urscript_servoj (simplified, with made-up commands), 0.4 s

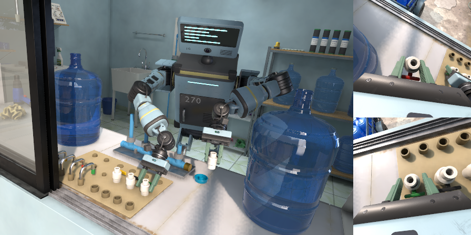R joints 108 10 -119 64 48 -56 99, 702 -128 43, 64 -20 -74, -30 -95 0, 52. L joints 131 22 -122 93 57 -52 90, 661 119 192, 67 -1 -74, 1 -100 2, 37. Torso joints 427. Base. Camera 1540 129 608, -94 -18 -29, -21 97 10
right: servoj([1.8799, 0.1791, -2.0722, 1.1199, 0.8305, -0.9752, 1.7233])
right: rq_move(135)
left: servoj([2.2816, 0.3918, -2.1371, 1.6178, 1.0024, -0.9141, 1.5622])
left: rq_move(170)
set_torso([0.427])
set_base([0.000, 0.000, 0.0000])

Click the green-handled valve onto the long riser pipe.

right: rq_move(255)
left: rq_move(193)
set_base([0.000, 0.000, -0.0003])
